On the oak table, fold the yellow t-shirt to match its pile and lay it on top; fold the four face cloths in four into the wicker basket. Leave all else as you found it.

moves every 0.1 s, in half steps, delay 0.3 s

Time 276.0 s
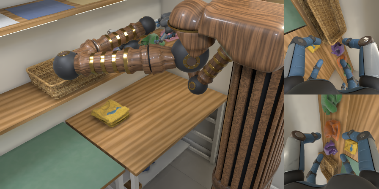C533 R519653661447567552485553417099t500440679i560500679m500559679r440500679e572695573 L462646591444562555434426515100t500560679i559500678m500440679r440500679e430613483

B506450501
B504459501
B503470501
B502484501
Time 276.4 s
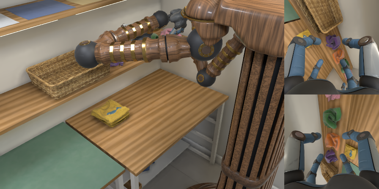C533 R536654682447567551485552416099t500440679i560500679m500559679r440500679e587695591 L479646612443562554435426516100t500560679i559500678m500440679r440500679e445613502

hold
hold
hold
hold
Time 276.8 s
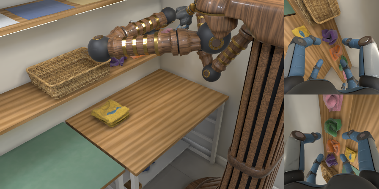C533 R544654693446567551485552416099t500440679i560500679m500559679r440500679e595694602 L487646623442562554435426516100t500560679i559500678m500440679r440500679e453613511

R508502506500500500500
hold
hold
hold
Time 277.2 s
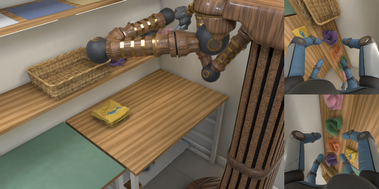C533 R542653691447567551485553416099t500440679i560500679m500559679r440500679e595694602 L485646621443562554435426515100t500560679i559500678m500440679r440500679e453613511

hold
hold
L504510510500500498500t500495500i495500500m500505500r505500500
L506524524498498494500t500489500i490500500m500511500r511500500
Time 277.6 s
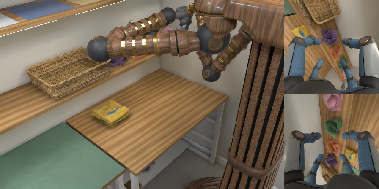C533 R543654692446567551485552416099t500440679i560500679m500559679r440500679e595695602 L486646622443562554435426516100t500560679i559500678m500440679r440500679e453613511

L506532532496498492500t500488500i489500500m500511500r512500500
L508534536496498492500t500488500i489500500m500511500r512500500
L508538538496498490500t500489500i489500500m500511500r512500500
L506542540496498488500t500489500i489500500m500511500r512500500
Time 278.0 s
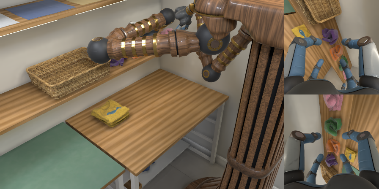C533 R543654691447567551485553416099t500440679i560500679m500559679r440500679e595695602 L486649624444563553433427515091t500555679i555500678m500444679r445500679e454614513

L506544542494496488500t500488500i489500500m500511500r512500500
L506544546492496488500t500494500i489500500m500511500r507500500
L504546550492496486500t500495500i496500500m500505500r505500500
L504548550492496484500t500497500i496500500m500505500r504500500
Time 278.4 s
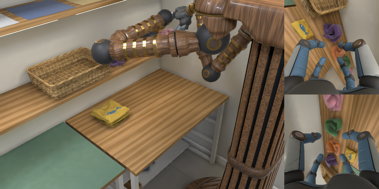C533 R543654692447567551485552416099t500440679i560500679m500559679r440500679e595695602 L487658633448569550427434517063t500540679i542500678m500458679r459500679e456619520

L502546550490496482500t500497499i497500499m500504498r505500498
L500544548490496482500t500491496i487500495m500513494r514500494
L496542546490496484500t500499500i499500500m500501500r502500500
L496540546488496482500t500496499i494500498m500506498r507500498
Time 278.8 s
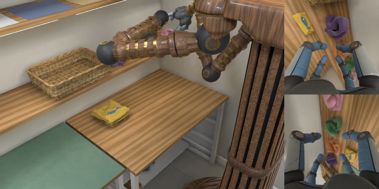C533 R543654692447567551485552416099t500440679i560500679m500559679r440500679e595695602 L488669643454578543420443518046t500532679i534500679m500467679r467500679e460625529

L494534544488496482500t500504502i505500503m500495503r494500503
L490530542488496482500r495500502
L488526538486496482500
L488522536486498482500
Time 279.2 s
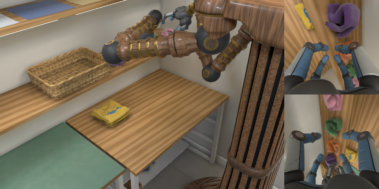C533 R543654692447567551485552416099t500440679i560500679m500559679r440500679e595695602 L487680654464587534412456520035t500528677i528500677m500473677r474500677e464628538

L488520532486498484500
L488516528488496484500
L488514526488496486500
L488512524488496486500
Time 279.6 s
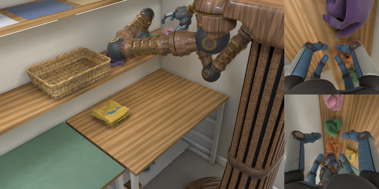C533 R543654692447567551485552416099t500440679i560500679m500559679r440500679e595695602 L485687663477595522407472522040t500530678i531500679m500470678r470500679e469629548

L490510520490498488500
L492506516492498490500
L496504506
L500500500
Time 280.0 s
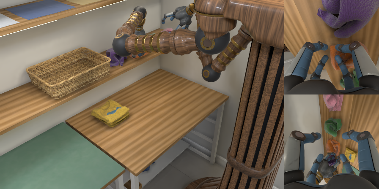C533 R543654692447567551485552416099t500440679i560500679m500559679r440500679e595695602 L482691669488599511403486521041t500530678i531500679m500470678r470500679e475627557

hold
L502496496500500500500
hold
hold
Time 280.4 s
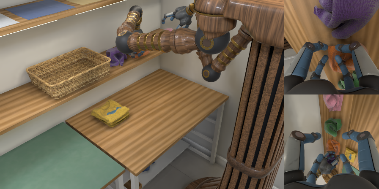C533 R543654692446567551485552416099t500440679i560500679m500559679r440500679e595695602 L481692671493599507403491521041t500530678i531500679m500470678r470500679e477627561

L500502500498500500500
L500506500498500498500
L502508502496500496500
L500508502496500496500
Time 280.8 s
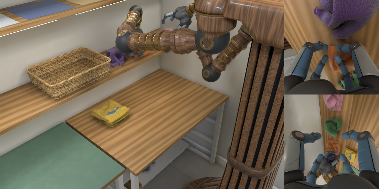C533 R543654692446567551485552416099t500440679i560500679m500559679r440500679e595695602 L481692671493599507403491521041t500530678i531500679m500470678r470500679e477627562

L500508502496500496500
L500508500496500496500
L500508500496500496500r499500500
L500506500496500496500
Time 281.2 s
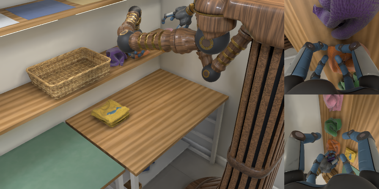C533 R543654692446567551485552416099t500440679i560500679m500559679r440500679e595695602 L481694672495600505402494521041t500530678i531500679m500470678r470500679e479627564

hold
hold
Lr499500501
hold
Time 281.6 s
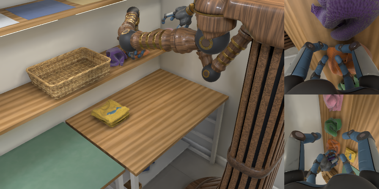C533 R543654692446567551485552416099t500440679i560500679m500559679r440500679e595695602 L480696672499600501402498521041t500530678i531500679m500470678r470500678e481626567

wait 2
L500502498
L500506498r499500500
Le504494506
L502502496m500499501r498501501
hold
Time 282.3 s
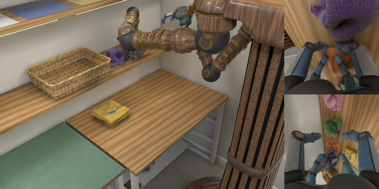C533 R543654692446567551485552416099t500440679i560500679m500559679r440500679e595695602 L480696673499600501402499521041t500530678i531500679m500470678r470500679e482627567

Lm499499501r498500501
Lt500498500i497500500m499502500r501500501
Lt500496500i495500500m500505500r504500500
Lm500505500
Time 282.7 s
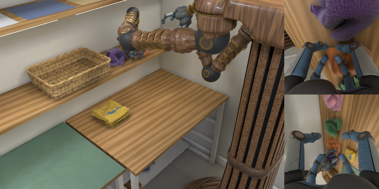C533 R543654692446567551485552416099t500440679i560500679m500559679r440500679e595695602 L480696673499600501402499521042t500530678i531500679m500469679r470500678e481626567

Lt500496500i495500500m500505500r505500500
Lt500496501i495500500m500506500
Lt500496500i495500500m500506500r504500500
Lt500495500i495500500m500506500r505500500
Lt500494500i494500500m500506500
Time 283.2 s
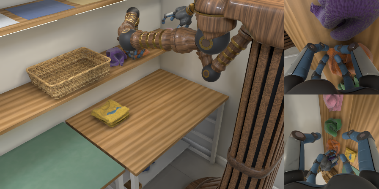C533 R543654692446567551485552416099t500440679i560500679m500559679r440500679e595695602 L481696673499600502402499521033t500526678i526500679m500474679r473500679e481626567

Li494500500m500506500r505500500
Lt500494499i494500499m500506499r505500500
Lt500494499i493500499m500507499r505500500
Lt500494499i493500499m500507499r505500500
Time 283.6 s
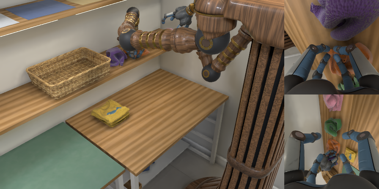C533 R543654692446567551485552416099t500440679i560500679m500559679r440500679e595695602 L481696673499600502402499521021t500521679i520500679m500480679r478500679e481626567

Lt500499499i493500499m501508499r501500500
Lt500492496i489499495m501511494r509500496
Lt500479488i472499482m501529481r526500484
Lt500469480i458499467m501542467r540500471
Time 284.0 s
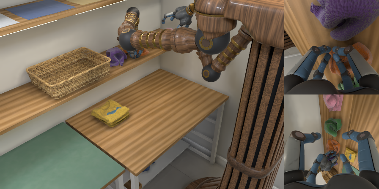C533 R543654692446567551485552416099t500440679i560500679m500559679r440500679e595695602 L480696673499600502402498521014t500517680i517501681m499484681r481500680e481626567

Lt500467477i455500462m501546461r542500466
hold
hold
Lt500470478m500545462
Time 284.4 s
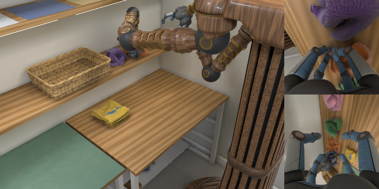C533 R543654692446567551485552416099t500440679i560500679m500559679r440500679e595695602 L480696673499600501402499521009t500514679i514499680m500486680r485500678e481626567

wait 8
R508508494502498500500 L502498494504500504500
R514516490 L504494492506500508500
R518520488502496502500 L504490490508500508500
R520522488502496502500 L506486490508500508500
R522526486502494502500 L506484490508500510500
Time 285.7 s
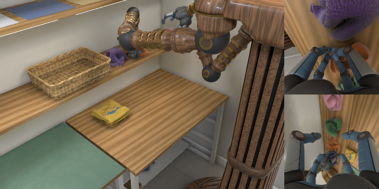C533 R544655692446567551486553416099t500440679i560500679m500559679r440500679e596695602 L481696673498600503402497521008t500514678i514499679m500486680r485500678e480626566

R522530486502494502500 L508482490510500510500
R522532486504494502500 L508480490512500510500
R524532484504494502500 L510480488510500512500
R524534482502494502500 L512478484510500512500
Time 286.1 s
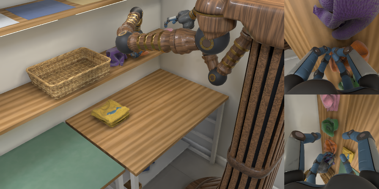C533 R547660689444566551488554417099t500440679i560500679m500559679r440500679e606700599 L481694671491599509403489521008t500514678i514499679m500486680r486500678e477627561

R524536482502494504500 L514476482510500510500
R526538482504494504500 L516472478510500510500
R526540482504494504500 L518470474512500510500
R524542480502494504500 L520470472512498510500
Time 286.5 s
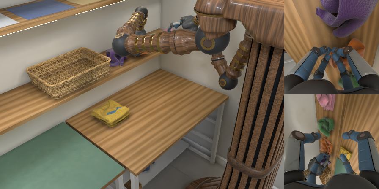C533 R552668686441564550491556417099t500440679i560500679m500559679r440500679e622706595 L483689669482597517404479519008t500514678i514499679m500486680r486501678e473627555

R522544478502492506500 L522470468512498510500e484492476
R520544478502492506500 L524468466512498512500e484490476
R518546476502494506500 L528466462512498510500
R516546476500494508500e602486480 L530470460510498510500
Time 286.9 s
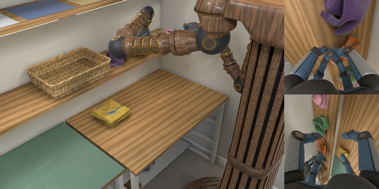C533 R557677683437561548493557418099t500440679i560500679m500559679r440500679e643709590 L486683664475593525406470516008t500514678i514499679m500486680r486501678e469628549

R512546476500494508500 L528470458508496508500
R510546474500494508500 L528472456508496506500
R506546474500494508500 L530476454506498506500
R504544474500494508500 L528482452504496504500
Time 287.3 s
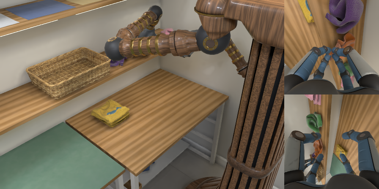C533 R561687678432557546494558419099t500440679i560500679m500559679r440500679e667707585 L492676657467588534409461512008t500514678i514499679m500486680r486501678e466626543

R502544472498494506500 L528484452
R500544472498492506500 L528490452500498498500
R496544474498492508500 L526494452498496496500
R494542472498492508500 L526498454498496496500e494502486
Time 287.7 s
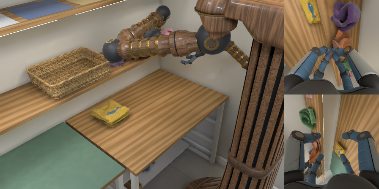C533 R562697673427554543494557418099t500440679i560500679m500559679r440500679e684703580 L498671647462585537410456507008t500514678i514499679m500486680r486501678e464627538

R496540474498492506500 L526500454498498494500e490486484
R494538474498492506500 L522502454498498494500e486476480
R492538476498494508500 L520504456498498492500e488484478
R492536476498494506500 L520506458498498490500e488482478
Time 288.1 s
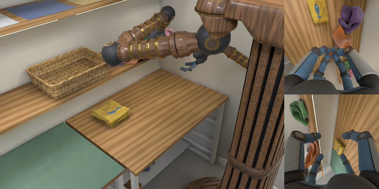C533 R561707667422550538496556417099t500440679i560500679m500559679r440500679e694699577 L504669637463585537409458505008t500514678i514499679m500486680r486500678e463628535

R492534476496494506500 L518508458496498490500e486474478
R494532478496494506500 L518508462496498490500e490486480
R494530480498494506500 L516506464496498490500
R494526482498494504500 L516506466496498490500
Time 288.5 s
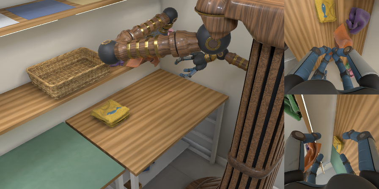C533 R559715662418547533497554416099t500440679i560500679m500559679r440500679e699696576 L508671628467588535407464504008t500514678i514499679m500486680r486500678e460624530

R494524482498496504500 L514506470496498490500
R494522484498496504500 L512508472496498492500
R494518486498496504500e512492526 L510506476498498492500
R498510492 L508502484
